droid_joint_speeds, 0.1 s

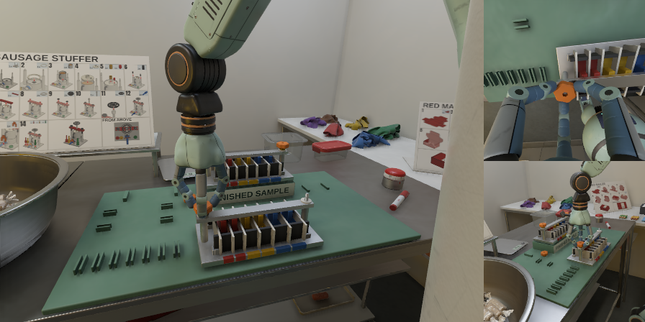R joints -26 12 119 -6 41 163, 357 175 975, 1 0 -100, -68 -74 -1, 31, tips 0 -22 146, 20 13 146, -21 11 147. Torso joints 275. Base. Camera -62 267 1225, 86 -36 -35, -38 -92 2

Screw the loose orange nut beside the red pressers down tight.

[0.01, 0.01, -0.02, 0.04, 0.05, -2.24, 0.75, 0.000, -0.011, 0.001, 0.011, 0.007, 0.001, -0.008, 0.010, 0.001, 0.000, 0.000, 0.000, 0.00]
